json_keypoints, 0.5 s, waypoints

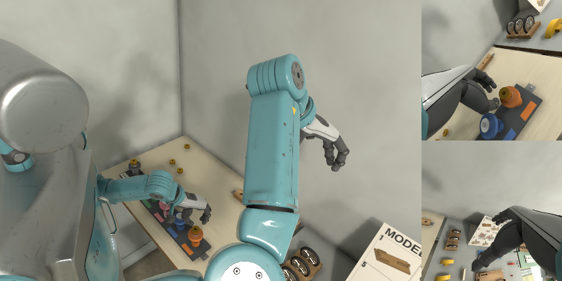R 553 -29 1295, 0 0 -100, 100 0 0, 96, tips 15 -12 123, 21 106 124, 4 106 125. L 369 195 890, -1 0 -100, -97 -22 1, 24, tips 13 -35 121, 24 -75 125, 7 -74 126. Base. Camera 260 -416 1670, 19 79 -59, 98 -22 3
{"right": {"points": [553.4, -28.8, 1414.7, 495.0, -28.8, 1294.9, 611.0, -28.9, 1294.5], "thumb": [15.0, -12.0, 123.1], "index": [21.2, 105.6, 124.3], "middle": [4.0, 106.3, 125.3]}, "left": {"points": [370.1, 195.2, 1009.8, 347.3, 189.9, 890.0, 390.6, 200.0, 889.6], "thumb": [13.1, -34.9, 121.2], "index": [24.0, -74.5, 125.5], "middle": [6.6, -74.2, 125.5]}, "base": [0.0, 0.0, 0.000]}

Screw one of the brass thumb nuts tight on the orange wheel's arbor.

{"right": {"points": [552.7, -29.7, 1415.0, 494.5, -29.7, 1295.1, 610.5, -29.8, 1294.9]}, "left": {"points": [366.0, 172.5, 1008.8, 337.7, 165.9, 888.6, 396.0, 180.0, 889.0], "thumb": [15.2, -20.1, 124.1], "index": [24.0, -74.9, 125.4], "middle": [6.6, -74.4, 125.6]}, "base": [-0.1, -0.1, 0.000]}
